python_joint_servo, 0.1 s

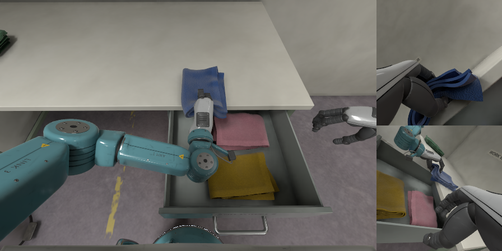R joints 42 97 -56 107 148 -39 -86, 418 -383 840, 13 20 -97, 52 82 24, 50, tips 15 15 125, 21 79 125, 4 80 125. L joints 66 5 -105 93 -36 -97 103, 541 -48 818, 80 -1 -60, -60 1 -80, 7, tips 16 -40 121, 20 -61 123, 4 -63 123. Torso joints 215. Base. Head 0 57. Camera 177 0 1255, 54 0 -84, 0 -100 0
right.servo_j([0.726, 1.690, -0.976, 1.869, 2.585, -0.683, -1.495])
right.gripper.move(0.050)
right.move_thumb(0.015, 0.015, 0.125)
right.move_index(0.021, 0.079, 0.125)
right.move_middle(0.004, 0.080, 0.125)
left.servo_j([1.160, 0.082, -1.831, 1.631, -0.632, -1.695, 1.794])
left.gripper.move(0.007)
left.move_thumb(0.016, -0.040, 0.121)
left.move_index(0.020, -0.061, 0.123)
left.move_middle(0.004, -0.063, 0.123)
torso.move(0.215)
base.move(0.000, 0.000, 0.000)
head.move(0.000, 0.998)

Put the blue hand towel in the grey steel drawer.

right.move_thumb(0.015, 0.014, 0.125)
left.servo_j([1.161, 0.085, -1.826, 1.642, -0.624, -1.696, 1.786])
left.gripper.move(0.000)
left.move_thumb(0.018, -0.059, 0.112)
left.move_index(0.020, -0.046, 0.118)
left.move_middle(0.004, -0.056, 0.121)
